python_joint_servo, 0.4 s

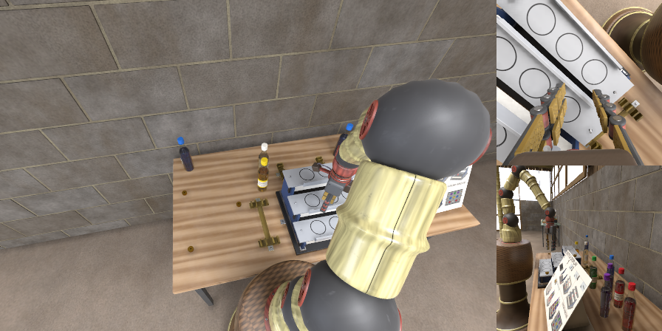R joints 53 -7 39 112 -1 35 99, 269 -326 959, -1 -1 -100, -47 88 0, 42. Torso joints 229. Base. Camera 40 150 1716, 55 -32 -77, -50 -87 0
arm.servo_j([0.933, -0.124, 0.686, 1.960, -0.016, 0.615, 1.736])
arm.gripper.move(0.042)
torso.move(0.229)
base.move(0.000, 0.000, 0.000)

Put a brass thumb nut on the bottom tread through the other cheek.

arm.servo_j([0.777, -0.140, 0.704, 1.997, 0.013, 0.581, 1.218])
